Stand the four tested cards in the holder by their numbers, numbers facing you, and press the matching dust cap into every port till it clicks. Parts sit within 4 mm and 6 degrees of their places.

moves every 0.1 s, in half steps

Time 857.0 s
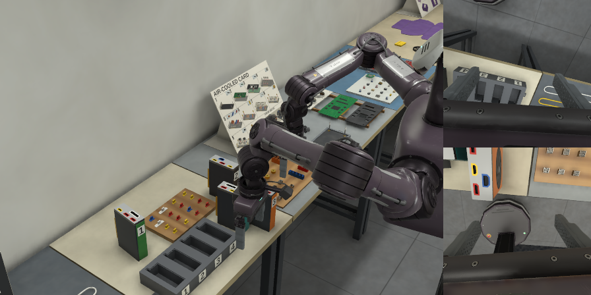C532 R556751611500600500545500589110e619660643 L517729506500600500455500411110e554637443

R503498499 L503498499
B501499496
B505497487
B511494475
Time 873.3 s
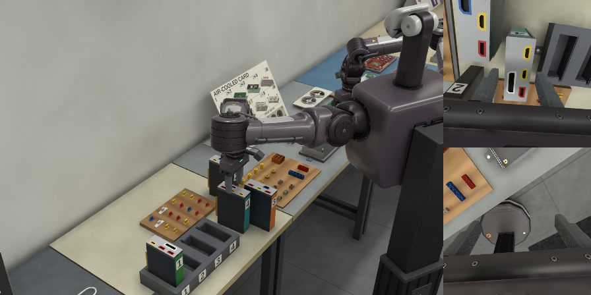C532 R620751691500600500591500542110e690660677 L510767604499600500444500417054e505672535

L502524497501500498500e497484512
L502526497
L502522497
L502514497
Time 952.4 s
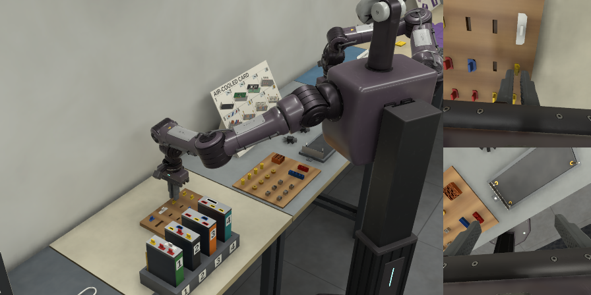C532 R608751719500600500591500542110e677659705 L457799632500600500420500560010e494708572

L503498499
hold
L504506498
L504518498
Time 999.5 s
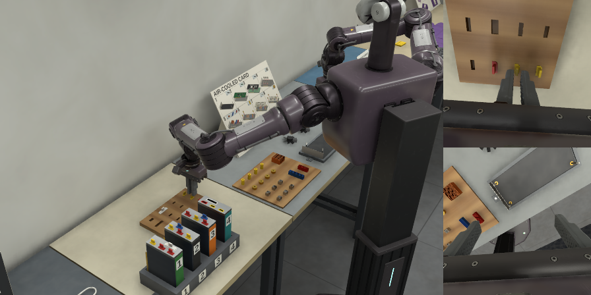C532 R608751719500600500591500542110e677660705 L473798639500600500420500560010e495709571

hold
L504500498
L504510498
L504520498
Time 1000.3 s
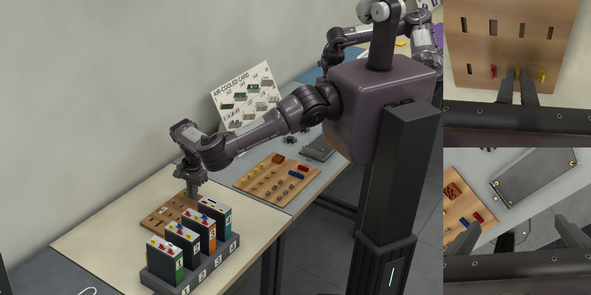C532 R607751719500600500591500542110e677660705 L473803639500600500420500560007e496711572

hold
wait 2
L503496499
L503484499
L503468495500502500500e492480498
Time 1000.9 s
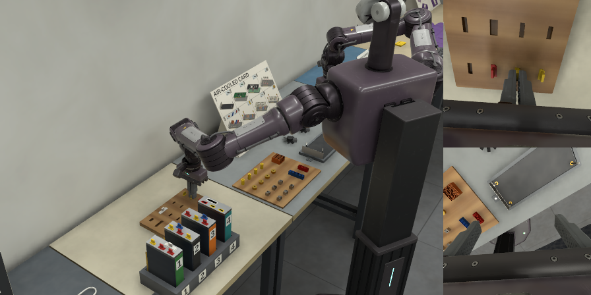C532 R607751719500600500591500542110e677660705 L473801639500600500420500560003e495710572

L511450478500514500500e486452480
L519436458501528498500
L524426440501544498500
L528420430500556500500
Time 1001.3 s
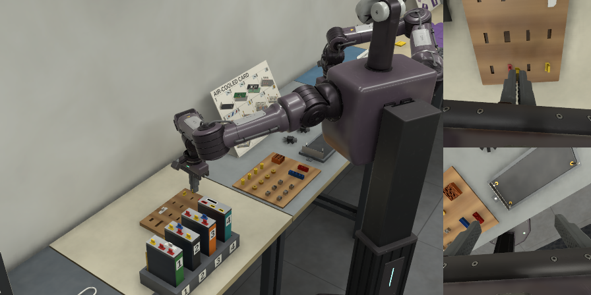C532 R607751719500600500591500542110e677660705 L476788631500600500434500575003e493693563

L533422426500560500500
L536426421500560500500
L537430419501560498500e545350476
L538434418501560498500
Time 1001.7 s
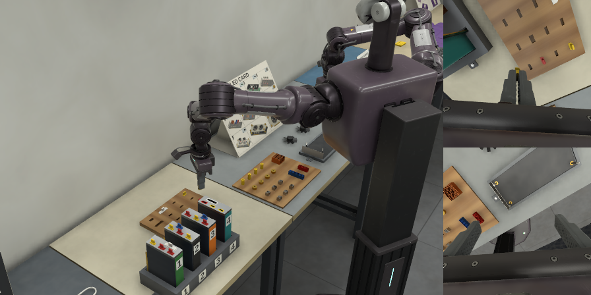C532 R608751719500600500591500542110e677660705 L483772614499600500475500597003e499657556

L537442412501560498500
L537448408498560499500
L538456406500558500500
L541464405500558500500e584440469
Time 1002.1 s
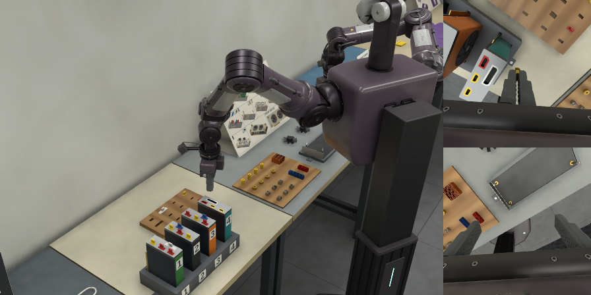C532 R608751719500600500591500542110e677660706 L491761594500600500520500598003e516635551

L539478409500558500500e575464466
L535494418500554500500e557476479
L527508437500542500500
L520518456498526499500
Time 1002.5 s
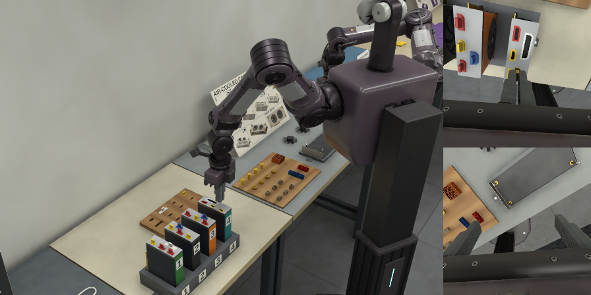C532 R608751719500600500591500542110e677660705 L499759577500600501556499583003e530628545

L511518474498512499500
L503514490
L502506497
hold
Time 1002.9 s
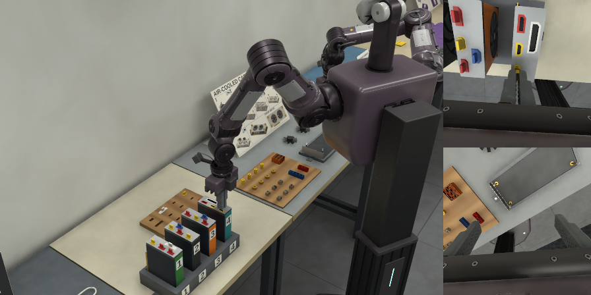C532 R607751719500600500591500542110e677660705 L500763574500600500560500580003e529629546

hold
hold
L503500499
L504502498
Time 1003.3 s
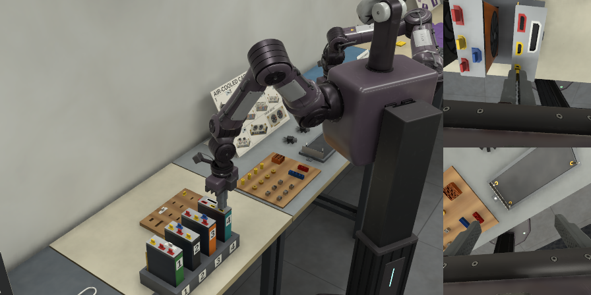C532 R608751719500600500591500542110e677660705 L500763574500600500560500580003e529629546

L504502498
L503504499
L503506499
L503510499
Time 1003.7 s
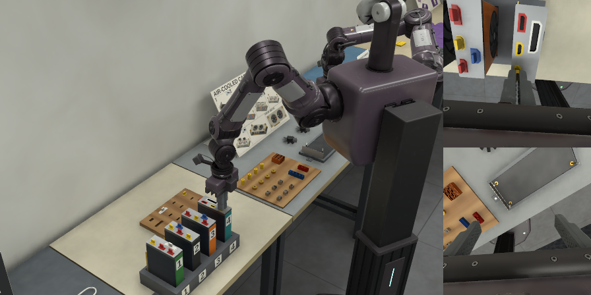C532 R608751719500600500591500542110e677660705 L500764574500600500560500580003e528630545

L503516499
L504520498
L504518498
hold
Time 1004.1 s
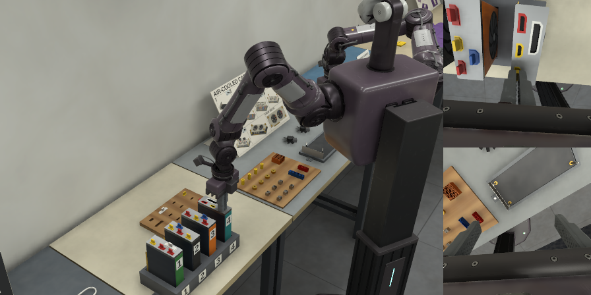C532 R608751720500600500591500542110e677660706 L500765574499600500560501580003e526631545

hold
hold
L504508498
L504500498501502498510
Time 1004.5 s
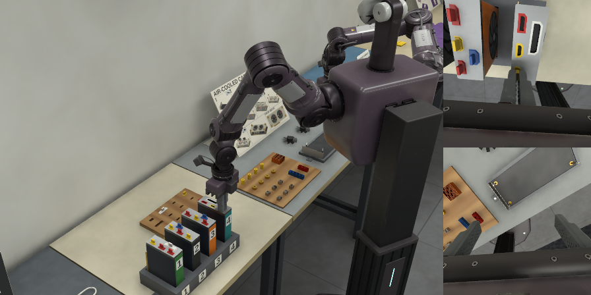C532 R608751720500600500591500542110e677660706 L500765574499600500560500580003e526631545

L504498498501502498507
L504498498500500500500
hold
L505496499
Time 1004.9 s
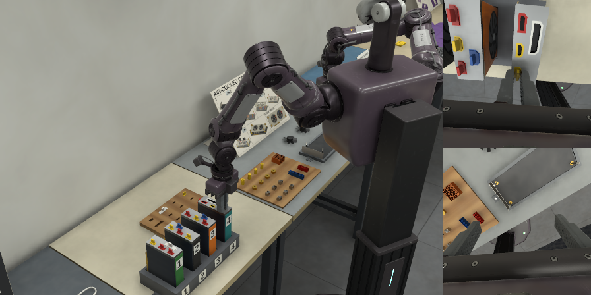C532 R607751719500600500591500542110e677660705 L500765574500600500560500580010e527630545

L503486499
L499474506500498500500
L484474537500486500500
L468480569500472500500
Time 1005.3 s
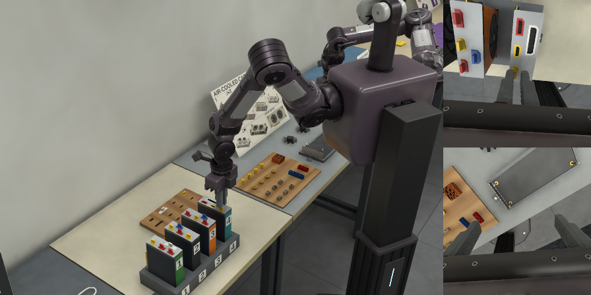C532 R608751719500600500591500542110e677660705 L498761577500600500557500582010e528629546

L458496589500456500500
L453512598500444500500
L455526599500440500500
L457534595500440500500
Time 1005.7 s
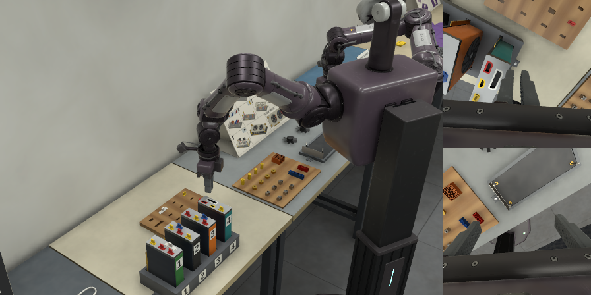C532 R607751720500600500591500542110e677660706 L488763598500600500521500598010e512641549

L459542592499440502500
L460548590499440502500
L461554588501440503500
L460558586502440501500
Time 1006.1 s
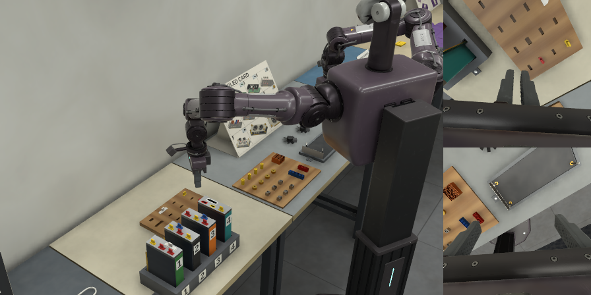C532 R608751719500600500591500542110e677660705 L478774619500600500476500597010e496667557

L462562582500440500500
L466566575500440500500e492666560
L472564570499442502500e500616574
L475558564499448502500e500572577
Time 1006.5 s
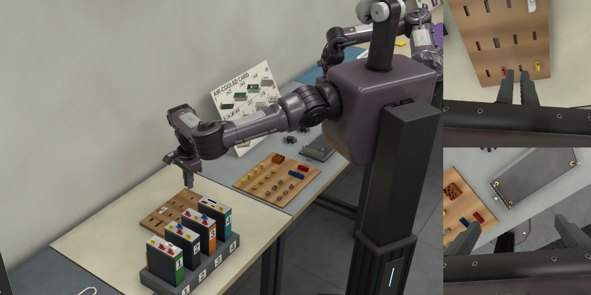C532 R607751719500600500591500542110e677660705 L469788635501600500435501576010e492700569

L482548550501462503500e501548564
L487538534501476503500
L493526515501488503500
L497514505
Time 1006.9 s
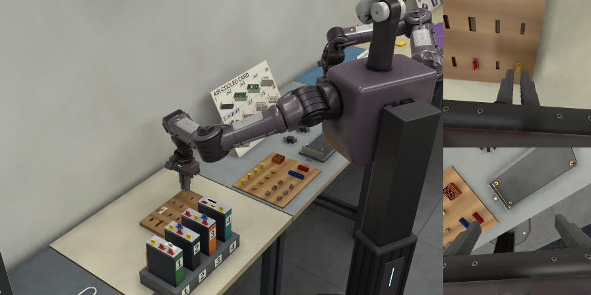C532 R608751720500600500591500542110e677660705 L466798644501600500420501560010e493708579

L498506499
hold
hold
hold
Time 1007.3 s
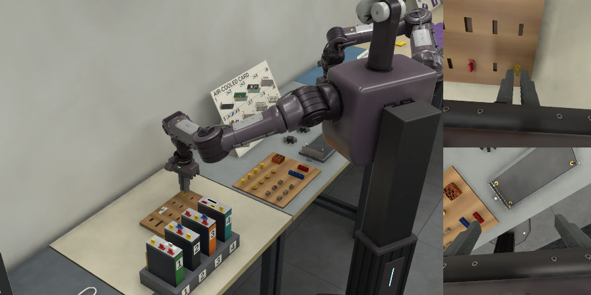C532 R608751719500600500591500542110e677660705 L466799644500600500420500560010e493708579

L504510498
L504520498
L504518498
L503508499500500500490
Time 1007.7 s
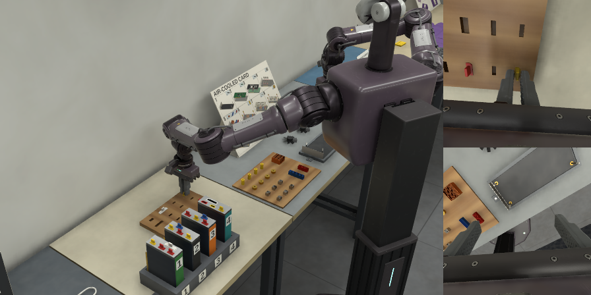C532 R607751719500600500591500542110e677660705 L466802644500600500420500560010e494709580

L503502499
hold
hold
hold
hold
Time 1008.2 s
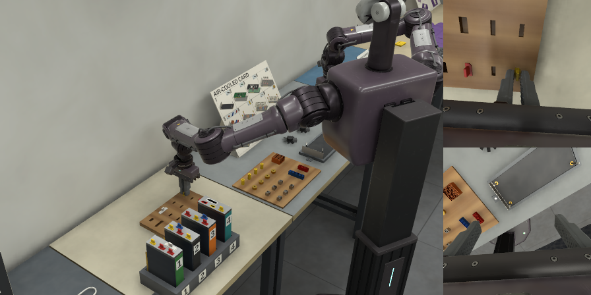C532 R608751719500600500591500542110e677660705 L466803644500600500420500560009e494710580

hold
hold
L503494499
L503484499
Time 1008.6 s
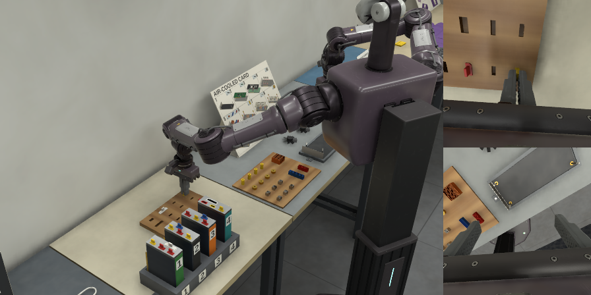C532 R608751719500600500591500542110e677660705 L466802644500600500420500560003e494710580

L503468495500502500500
L510448480500514500500
L518434462500528500500
L526422446500544500500
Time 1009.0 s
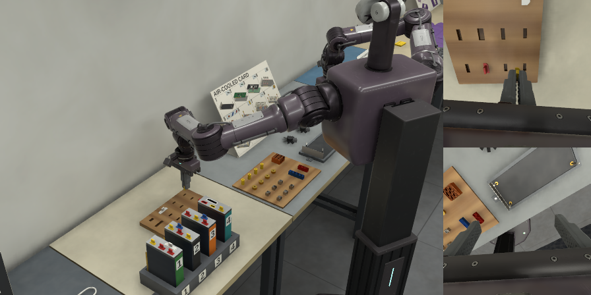C532 R607751720500600500591500542110e677660705 L468790639500600500430500572003e492703574

L528418435500554500500
L530422427500558500500
L534426425500560500500
L537432419501560498500
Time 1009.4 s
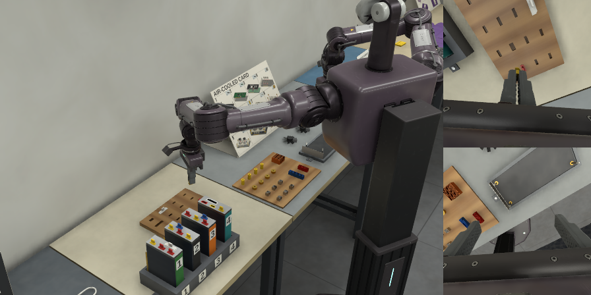C532 R607751719500600500591500542110e677660705 L474773623499600500469500595003e493679559

L538440413499560497500
L540448410499560497500e554384453
L541454408500560500500
L542462404500560500500
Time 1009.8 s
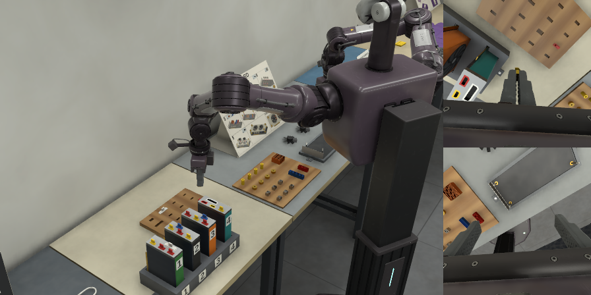C532 R608751719500600500591500542110e677660705 L483763603499600500515500599003e506651549

L543472402500560500500
L539482409501558498500
L535492418501552498500
L528502435500540500500
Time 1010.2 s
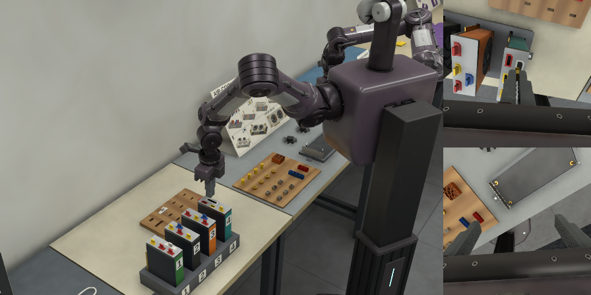C532 R608751719500600500591500542110e677660706 L491760584500600501553499585003e522636543

L521508454499526502500
L512512472500512500500
L507510485500504500500
L504506493
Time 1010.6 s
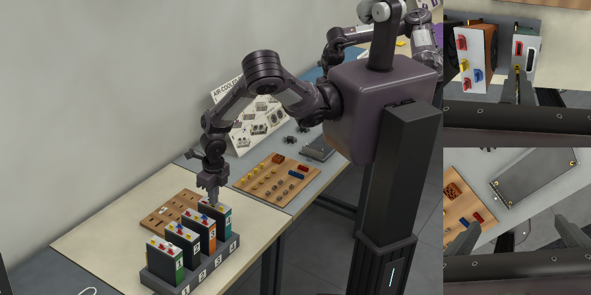C532 R607751719500600500591500542110e677660706 L493762579500600500560500580003e525634543

hold
hold
hold
L503502499
L503506499
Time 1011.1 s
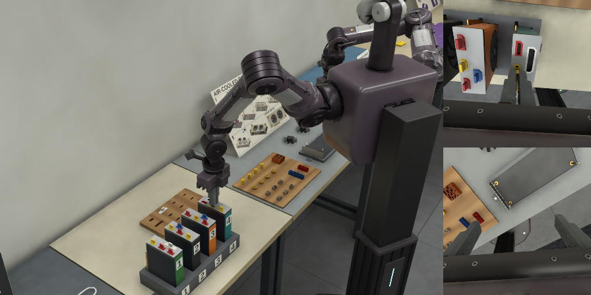C532 R608751719500600500591500542110e677660706 L493763579500600500560500580003e524634543

L503508499
L501510498
L504516498
L504520498
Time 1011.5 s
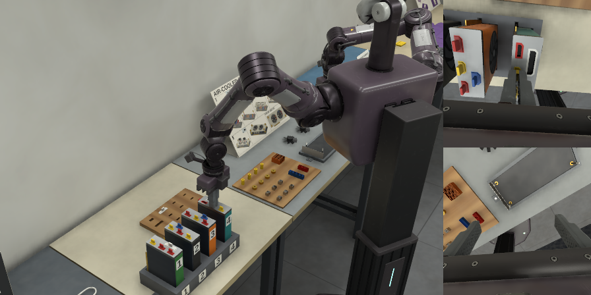C532 R608751719500600500591500542110e677660706 L493765579499600500560500580003e523636543

hold
L504518498
hold
hold
L504508498
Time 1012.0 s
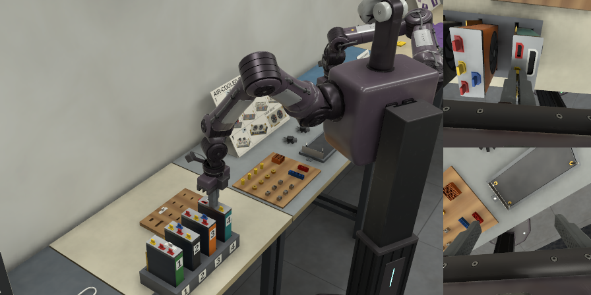C532 R608751720500600500591500542110e677660706 L493765579499600500560501580003e522636543

L504500498499500497510
L504498498499500497507
hold
hold
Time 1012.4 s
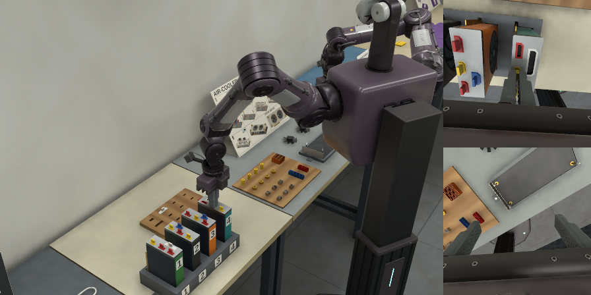C532 R607751719500600500591500542110e677660706 L493765579500600500560500580005e523635543

hold
L503498499
L503496499
L503486499
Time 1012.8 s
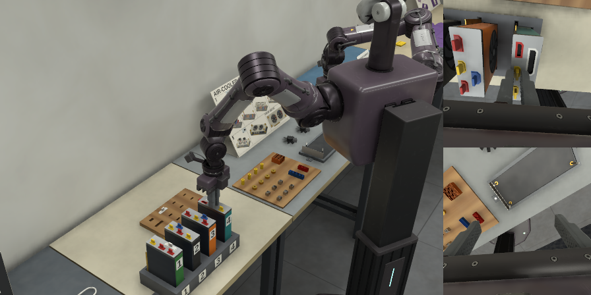C532 R608751719500600500591500542110e677660705 L493765579500600500560500580010e523635543

L502476504500498500500
L496468526500486500500
L490466552500472500500
L486484573500456500500e458534503
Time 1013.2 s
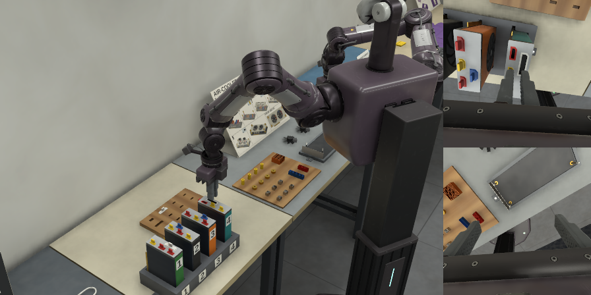C532 R608751719500600500591500542110e677660705 L492759585500600500551500586010e524635543

L481506582500444500500
L480526584500440500500
L482540580499440502500
L485550575499440502500
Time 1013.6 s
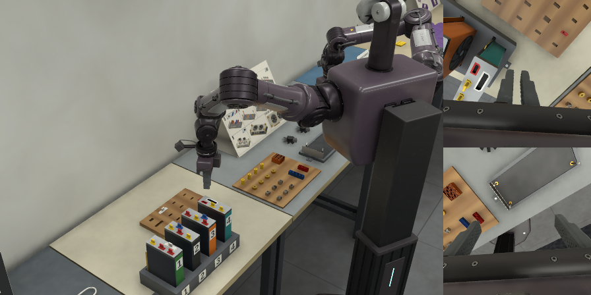C532 R607751719500600500591500542110e677660706 L487764603500600500509500600010e508649547

L488554570500440500500
L488558567502440501500
L488562563501440503500
L489568561499440502500
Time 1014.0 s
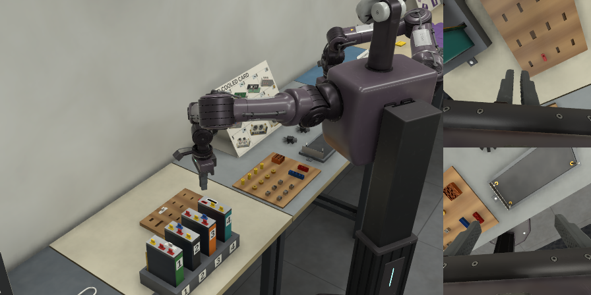C532 R608751719500600500591500542110e677660705 L484777618500600500464500593010e496670555

L488568558499442502500
L491564550500444500500
L493558543502448501500
L496548530501460503500
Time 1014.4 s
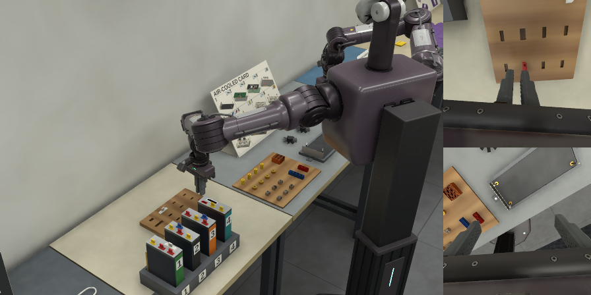C532 R607751720500600500591500542110e677660705 L481792630501600500428501570010e492692564

L498538520501474503500
L500524512502488501500
L502512504500496500500
L503504499
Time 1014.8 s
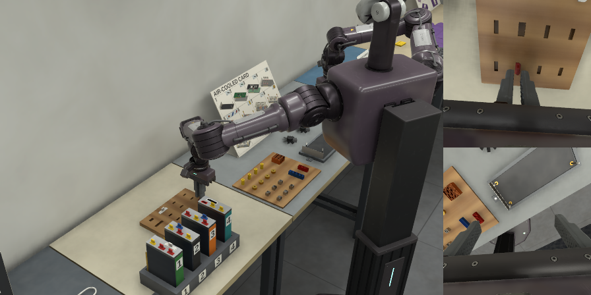C532 R608751719500600500591500542110e677660705 L480798633500600500420500560010e493698567

hold
L501498498
hold
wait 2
L503510499
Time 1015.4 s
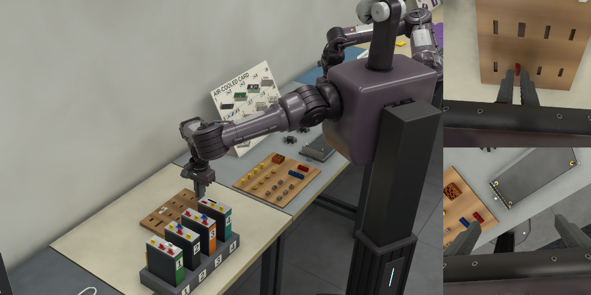C532 R608751719500600500591500542110e677660705 L480799633500600500420500560010e493698567

L503520499
L503518499
L503510499500502500490
hold
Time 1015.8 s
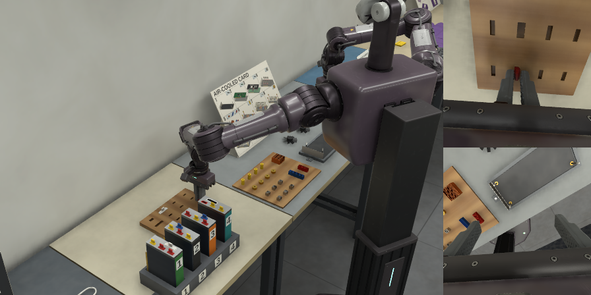C532 R607751719500600500591500542110e677660705 L480803633500600500421500561010e493700568

hold
hold
hold
hold
hold
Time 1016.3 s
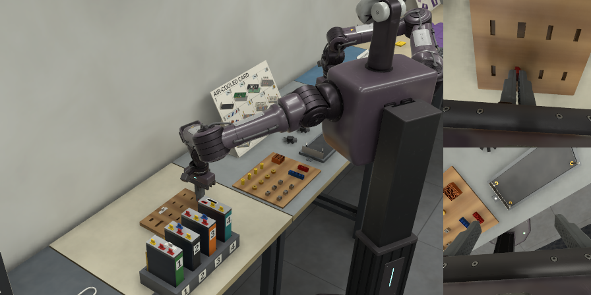C532 R608751719500600500591500542110e677660705 L480803633500600500421500561003e493701568

L501488498
L502476497
L504462489
L506450478500502500500
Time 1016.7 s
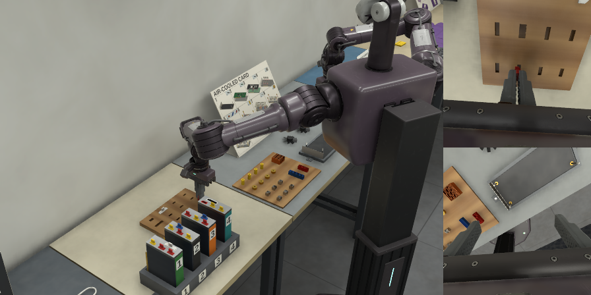C532 R607751719500600500591500542110e677660705 L480797632500600500421500561003e493697567

L506440466500514500500
L506436459500528500500
L506436455500542500500
L508438451500554500500
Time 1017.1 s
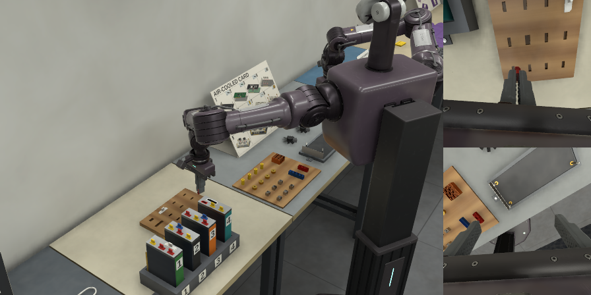C532 R608751719500600500591500542110e677660705 L481783623500600500439500579003e493681559

L509442450500560500500
L510444448501560498500
L510446445501558498500e532420470
L509448442500560500500
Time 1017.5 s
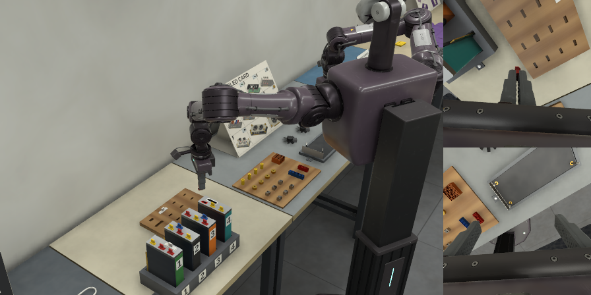C532 R608751719500600500591500542110e677660705 L483771611500600500480500598003e499661553

L509452438500560500500
L510456436500560500500
L510460433500560500500
L511466432500558500500
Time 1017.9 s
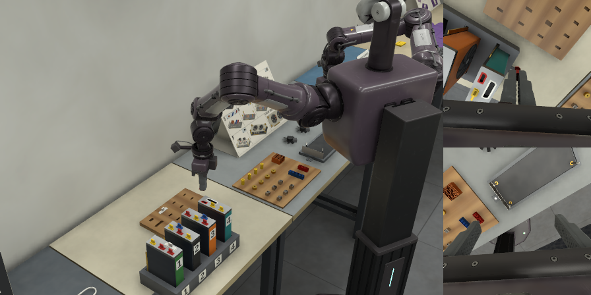C532 R608751719500600500591500542110e677660706 L485762597500600500526500597003e510644548

L511478435500556500500
L510488441500554500500
L507500453500540500500
L506510466500526500500
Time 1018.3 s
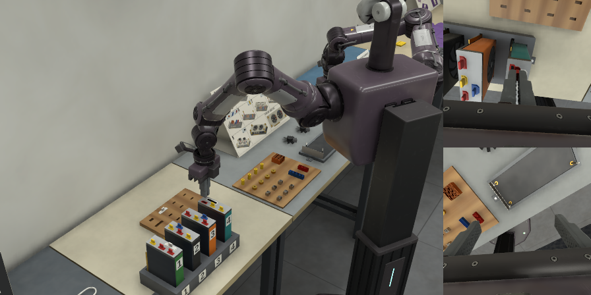C532 R608751719500600500591500542110e677660706 L486761586500600500557500582003e519635546

L502512480
L502510492500504500500
hold
hold
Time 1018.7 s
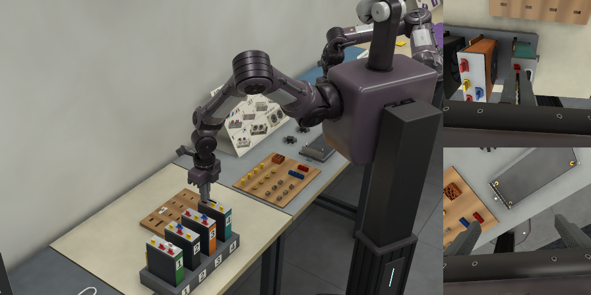C532 R607751719500600500591500542110e677660706 L486763584500600500560500580003e519636546

hold
L504500498
L502504497
L501508498
L503512499
